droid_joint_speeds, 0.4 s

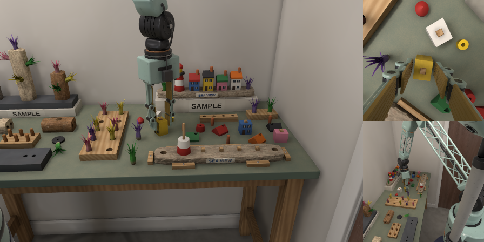R joints -9 44 115 0 22 -68, 719 112 51, 0 0 -100, 97 -23 0, 50. Torso joints 144. Base. Camera 55 -567 544, 67 58 -46, 66 -76 -1

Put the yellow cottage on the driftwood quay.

[0.00, 0.00, 0.00, 0.00, 0.00, 0.00, 0.95, 0.000, 0.000, 0.000, 0.000]
